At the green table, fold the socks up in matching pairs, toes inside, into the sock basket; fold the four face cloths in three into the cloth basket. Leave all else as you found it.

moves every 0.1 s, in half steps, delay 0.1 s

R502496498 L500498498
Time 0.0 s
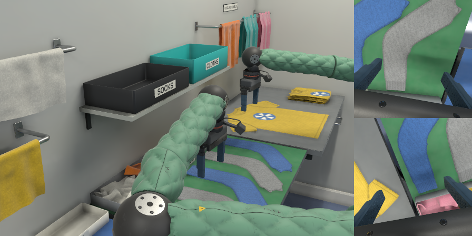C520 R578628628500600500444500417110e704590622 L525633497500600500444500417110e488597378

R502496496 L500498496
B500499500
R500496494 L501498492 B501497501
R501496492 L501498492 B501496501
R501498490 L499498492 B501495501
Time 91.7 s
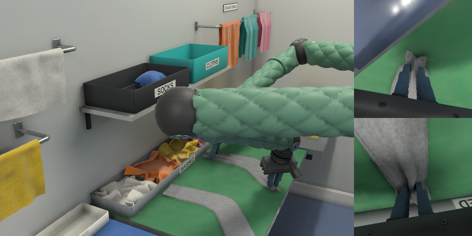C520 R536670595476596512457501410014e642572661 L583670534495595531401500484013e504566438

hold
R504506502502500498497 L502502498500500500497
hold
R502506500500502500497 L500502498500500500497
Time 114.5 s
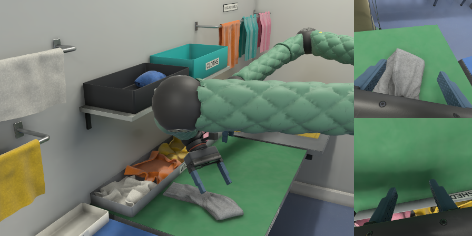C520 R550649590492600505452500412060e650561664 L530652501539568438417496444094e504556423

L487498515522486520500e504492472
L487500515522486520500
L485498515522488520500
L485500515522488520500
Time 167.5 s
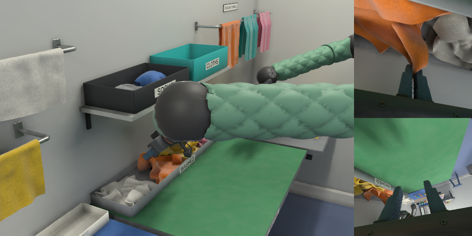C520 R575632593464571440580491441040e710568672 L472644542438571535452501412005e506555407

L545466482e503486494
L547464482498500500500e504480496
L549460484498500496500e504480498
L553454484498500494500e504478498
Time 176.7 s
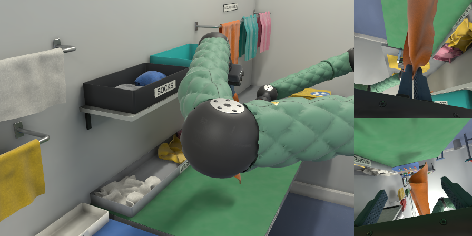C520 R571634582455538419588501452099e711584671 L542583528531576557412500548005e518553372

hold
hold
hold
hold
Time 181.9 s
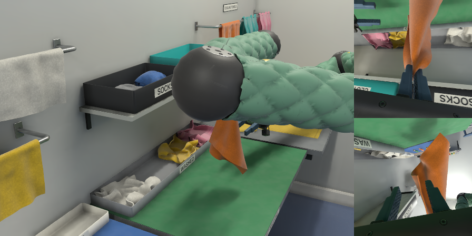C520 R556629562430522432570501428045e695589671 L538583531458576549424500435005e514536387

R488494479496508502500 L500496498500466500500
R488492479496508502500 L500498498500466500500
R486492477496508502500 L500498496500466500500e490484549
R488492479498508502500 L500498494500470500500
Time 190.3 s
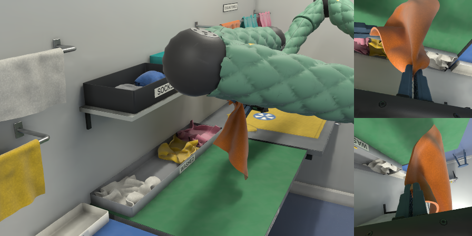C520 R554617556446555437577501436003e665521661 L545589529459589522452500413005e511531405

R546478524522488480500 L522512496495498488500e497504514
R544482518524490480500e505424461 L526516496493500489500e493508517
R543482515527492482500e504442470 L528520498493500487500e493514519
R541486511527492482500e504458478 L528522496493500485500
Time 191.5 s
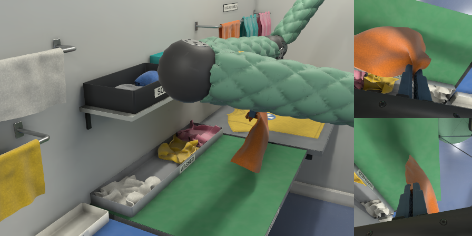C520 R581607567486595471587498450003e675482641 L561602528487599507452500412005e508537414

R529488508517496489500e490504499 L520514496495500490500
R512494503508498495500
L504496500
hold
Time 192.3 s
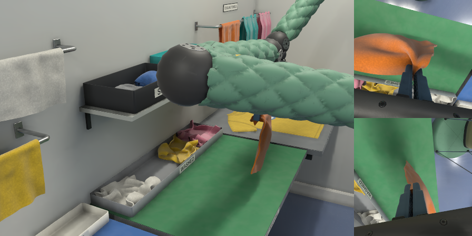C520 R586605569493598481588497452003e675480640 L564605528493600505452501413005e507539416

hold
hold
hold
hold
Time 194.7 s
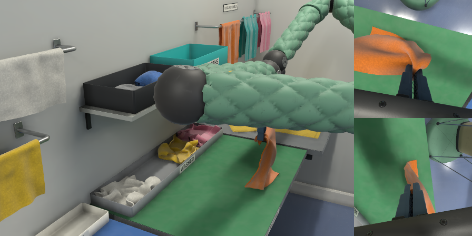C520 R589623567503598478587487453003e669515659 L567622526500600500452500412005e505550418

R465538517497500490500 L463538517
R465540517495500490500 L463538517
R463538515495498490500 L463538517
R465538517497498490500 L463538517
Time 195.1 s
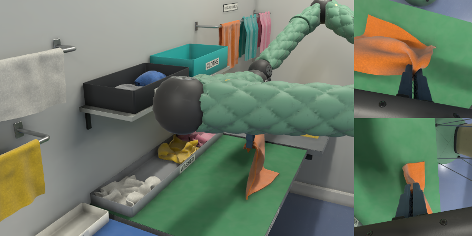C520 R581632571510596475587480454003e663527662 L559631530500600500452500412005e505555419

R463540519497498488500 L463540519
R463540519497500490500e449530490 L463538519
R463540517497500490500e447532488 L463540519
R465538517497500490500e451534490 L463540519
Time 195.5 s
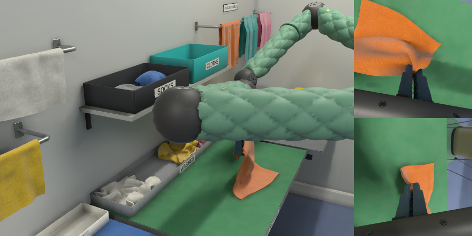C520 R573641575517595473585472456003e654533661 L551640535500600500452500412005e504560420

R465538517495498490500e453536490 L463540519
R465538519495498490500 L463538519e497524516
R463540519497500490500 L463538519e497520516
R463538519497500490500 L463538519
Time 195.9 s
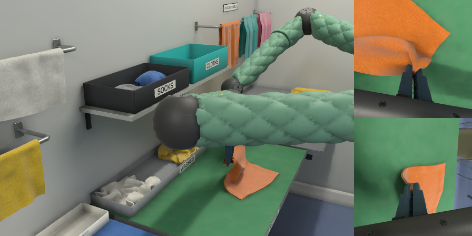C520 R565649580525592470583464458003e646539659 L543649539500600500452500412005e504565422

R465538517497498490500 L463538519
R467536517497498490500 L465536517
R469534517497500492500e455538484 L467536517
R473528514498500494500e459532483 L471532514
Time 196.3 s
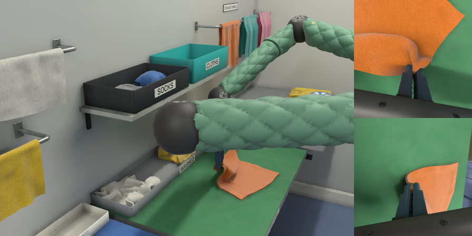C520 R558658584532589468580457459003e638546657 L536658543500600500452500412005e504569425

R477524512 L477524512
R479520510 L481522510
R483516509 L483520509
R485516509 L483518507
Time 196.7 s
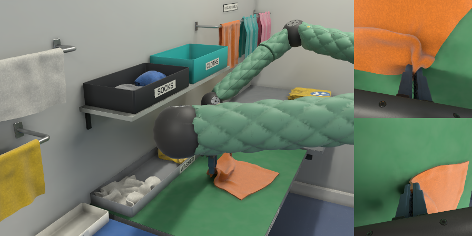C520 R552663586534588467580455460003e633551655 L530664546500600500452500412005e504572428

R485516507 L485518507
R486512505 L489516507
R490510505 L492514505
R494508504 L492510503
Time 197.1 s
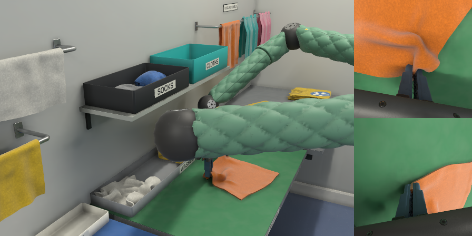C520 R549667588533588467580455460003e630554654 L527668548500600500452500412005e504575429

R496506502 L494508502
L498506500
hold
hold
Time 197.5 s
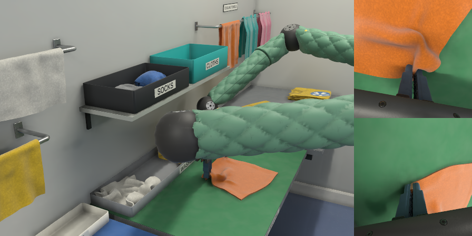C520 R548668589533589468580455460003e629555654 L526669549500600500452500412005e504576430

hold
L498504500500500500540
L498504500500500500540
L500504500500500502540
L502502500502500502540
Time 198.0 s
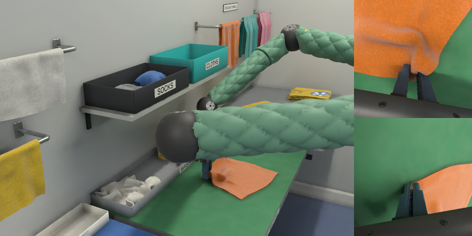C520 R548668589533589468580455460003e629555654 L526670549501600500452500412026e504576430

L502496498502500502525
hold
L502496498500500500500
hold
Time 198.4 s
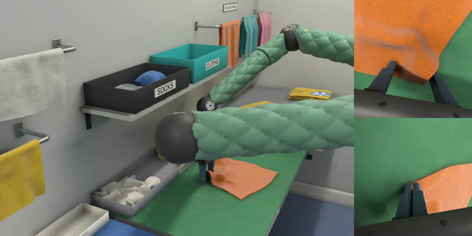C520 R548668589533589468580455460003e630555654 L526670549500600501452500412062e504577430

hold
hold
L502482498500500502500e498488504
Re483508491 L502466496502500506500
L500458494505500508500
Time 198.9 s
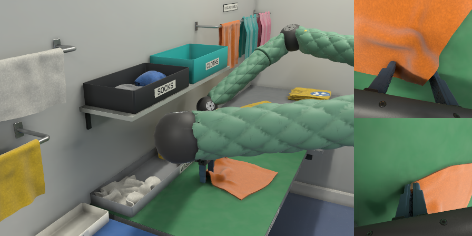C520 R548668589533589468580455460003e630555654 L526669549500600501452500412062e504575430

L499458490505500508500
L497458482505500508500
L492454477505500510500
L490450471505500510500
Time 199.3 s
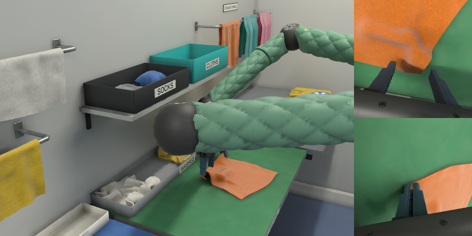C520 R548668589533589468580455460003e629554654 L525660547494600504452500412062e504570426

L490452471505500510500
L494470480
L499488492
hold
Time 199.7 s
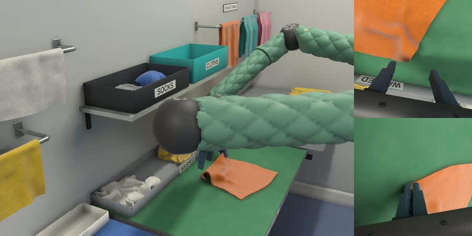C520 R548668589533589468580455460003e629554654 L523652542488599507452500412062e504565418

L502498500
R502496498 L502496496502502500528
R506490496504500506500 L503490486504512502500
R509486493507502513500 L504484476508522501500
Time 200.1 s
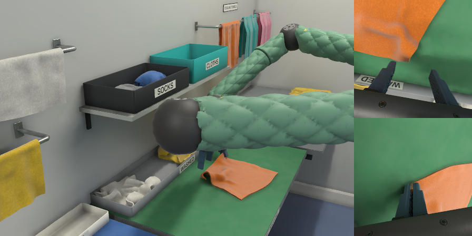C520 R548668589533588468580455460003e629555654 L523652541488599507451501413062e504565418

R511482491510502519500 L504482472510528501500
R511484491510502519500e521494510 L504482472510530501500e506498451
R511484493510502519500e525510514 L502482472510532499500
R509484493510502519500e525510514 L502482472510532499500
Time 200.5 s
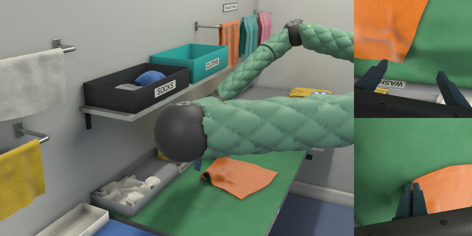C520 R550666587522594473584467456003e634550656 L524649536489598516436505423090e506565407

R509480493510502519500 L504482472512530499500
R509478489509500517500 L506484473512528501500
R513470487507500513500 L504486476516528501500
R513462485505500510500 L506486479520528500500
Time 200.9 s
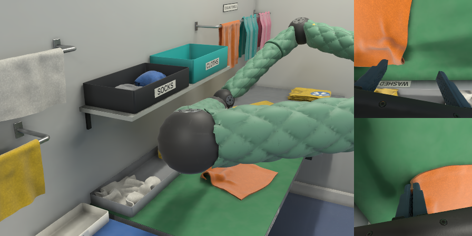C520 R552662586509597480587482454003e640548658 L524646531494596526421511440090e509564395

R512456481505502508500 L507488481522528500500
R510454479505500508500e500476496 L509486483524526500500
R510450479503500508500e500472494 L507486483524526500500
R510452481502500506500 L507486483524526502500
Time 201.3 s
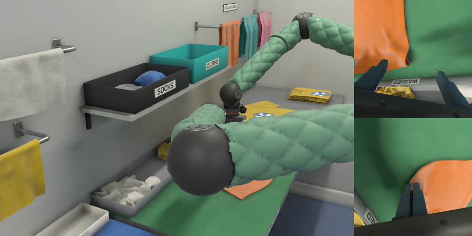C520 R554654582503599483588489453003e643542659 L525643527501591541410518460090e513567381

R512452481502500506500 L509488483524526502500
R512452481504500506500 L509486483526526500500
R512452481505502508500 L511486483526528500500
R512452481503502508500e502478494 L511486483524528500500e519512462
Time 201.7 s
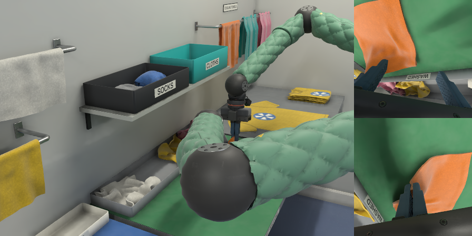C520 R556644578499599485588494453003e646536659 L526641523509583555405523481090e519570369

R510450481502500506500e502476494 L511486483524526500500
R510448481502500504500e502474494 L511486487524524502500
R508440481500500504500e506476496 L513490491526522502500
R508430481e508474495 L514492499526520502500
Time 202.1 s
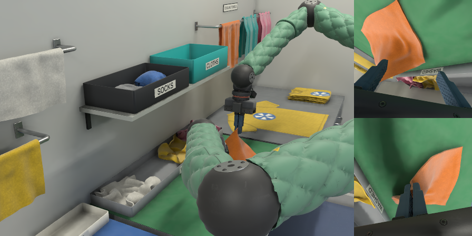C520 R558634574494599488588499452003e648530658 L528639519521572566403524504090e524573359

R507424481e507468493 L516496503526516504500
R507422481498500502500e507468491 L516498503528516504500
R506420479 L516498501528516504500
R504420480 L516496503528516504500
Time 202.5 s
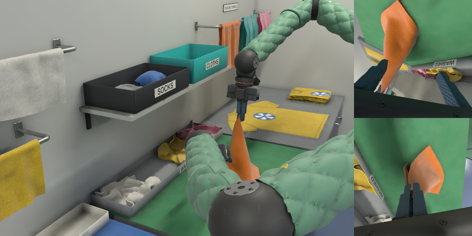C520 R559620570493599487588500452003e651522657 L531638519529558576404519521090e528579355

R505422482e503472492 L518494505528516504500
R505420482498500500500e505470490 L518496503526516504500
R507422481e505472490 L518496501526516504500
R507420481498500502500e505472490 L516496501528516504500
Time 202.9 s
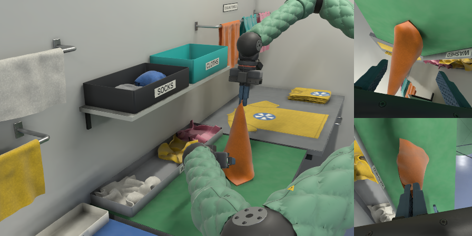C520 R559603566492599486588500452003e654515655 L533638519537544582407511535090e531588352

R506420479e503474490 L516494501528514504500
R507424481498500500500e501476490 L516494501526514502500
R505452488 L512496501518510501500
hold
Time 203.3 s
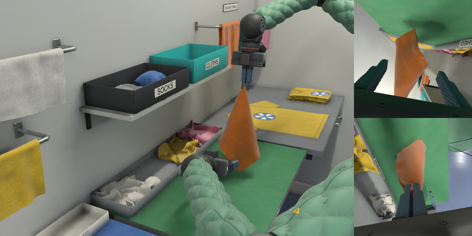C520 R560587561491599485588500452003e657508653 L536637519545528585412501547090e535598351

hold
R502498504
hold
R504496500500500502500
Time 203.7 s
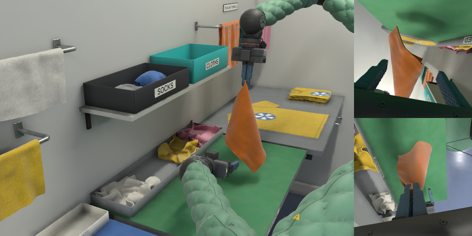C520 R560585561492599485588500452003e657507652 L537637520547525585412500548090e535600351

L504498500
L506498502
hold
hold
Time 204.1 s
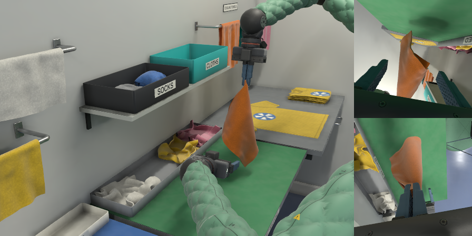C520 R560585561491599485588500452003e657507652 L537637519547525585412500548090e535600351

L502498502
hold
hold
hold
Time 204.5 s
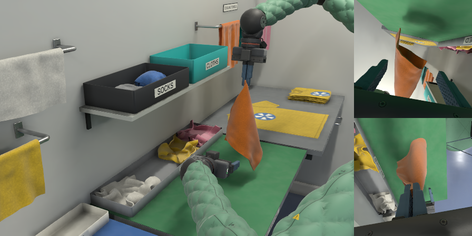C520 R560585561491598485588500452003e657507652 L537637520547525585412500548090e535600351

hold
hold
hold
hold
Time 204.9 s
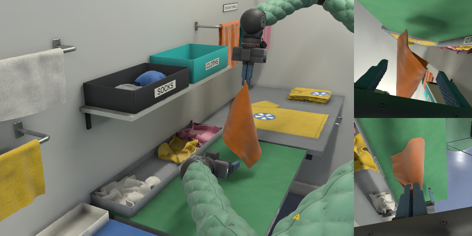C520 R560585561491599485588500452003e657507652 L537637520547525585412500548090e535600351

hold
hold
hold
hold
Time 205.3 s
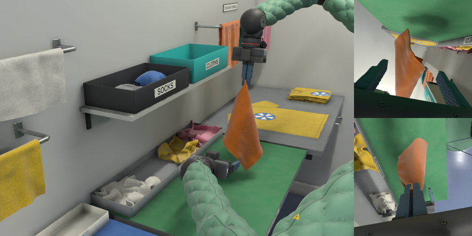C520 R560585561491599485588500452003e657507652 L537637520547525585412500548090e535600351

hold
hold
hold
hold
